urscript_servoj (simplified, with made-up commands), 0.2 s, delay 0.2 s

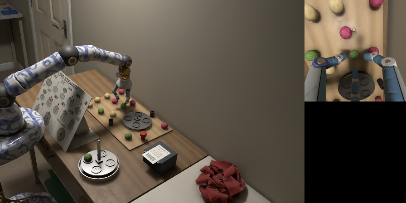R joints 10 58 10 55 -4 64 36, 691 -42 941, 7 7 -99, 77 -64 0, 49, tips 0 -32 146, 28 16 146, -29 17 147. Torso joints 577. Base. Camera -181 -1222 1861, 58 62 -53, 77 -64 9
servoj([0.1745, 1.0176, 0.1662, 0.9608, -0.0674, 1.1091, 0.6301])
rq_move(167)
set_thumb([0.000, -0.032, 0.146])
set_index([0.028, 0.016, 0.146])
set_middle([-0.029, 0.017, 0.147])
set_torso([0.577])
set_base([0.000, 0.000, 0.0000])

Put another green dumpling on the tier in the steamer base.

servoj([0.1769, 1.0362, 0.1653, 0.9656, -0.0670, 1.0835, 0.6249])
set_thumb([0.000, -0.033, 0.146])
